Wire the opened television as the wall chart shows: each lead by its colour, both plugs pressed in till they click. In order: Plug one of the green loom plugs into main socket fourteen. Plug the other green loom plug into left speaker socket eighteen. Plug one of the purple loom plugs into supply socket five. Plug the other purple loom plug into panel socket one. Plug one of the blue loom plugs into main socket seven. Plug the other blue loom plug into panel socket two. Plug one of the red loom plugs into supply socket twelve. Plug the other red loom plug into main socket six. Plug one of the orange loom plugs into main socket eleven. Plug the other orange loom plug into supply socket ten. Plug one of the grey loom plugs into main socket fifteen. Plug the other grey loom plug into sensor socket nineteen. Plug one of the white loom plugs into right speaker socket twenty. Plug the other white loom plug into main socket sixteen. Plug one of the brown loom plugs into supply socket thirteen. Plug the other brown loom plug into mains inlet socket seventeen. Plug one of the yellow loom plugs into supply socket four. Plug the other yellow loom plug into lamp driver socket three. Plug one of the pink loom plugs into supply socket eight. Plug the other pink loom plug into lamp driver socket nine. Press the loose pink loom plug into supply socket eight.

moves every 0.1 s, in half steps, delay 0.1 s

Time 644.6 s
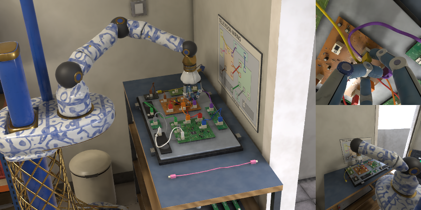C529 R521752706501600505528505404012t500517626i514502650m489499648e446668722

R500522503500500503500
R499522504501494496500
R497522503502492491500
R499518501501496496500
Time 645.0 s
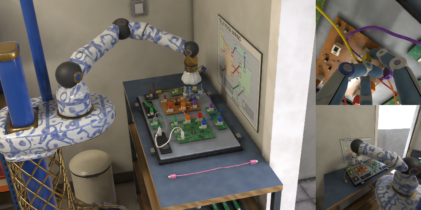C529 R521753706501600505529504404013t500517625i514503650m488499648e446668723

R501518501499502504500
R501518501
Rt500500497
R499514501
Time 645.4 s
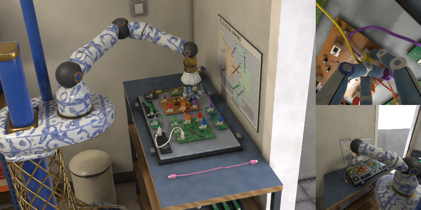C529 R521754706502600505529504404013t500517625i514504650m488499648e445668723

R500510503
Rt500500499
R500510500501500501500
Rt500500501
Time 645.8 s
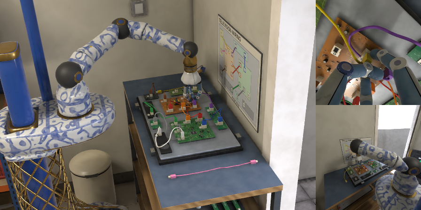C529 R521754706501600505529504404013t500517622i514504650m488499648e445668723

hold
Rt500507490i507504500m493504500
Rt500511484i508505500m492505500
Rt500509485i508505500m492505500
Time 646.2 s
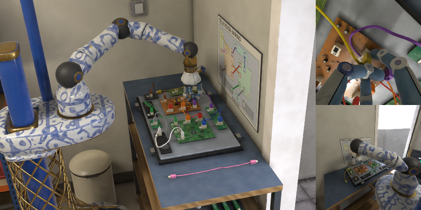C529 R521754706501600505529504404021t500523614i517506650m485501648e445668723

Rt500504491i509506499m492505499
Rt500501495i505505499m493508500
Rt500500495i502504498m494509500
Rt500500495m496508500
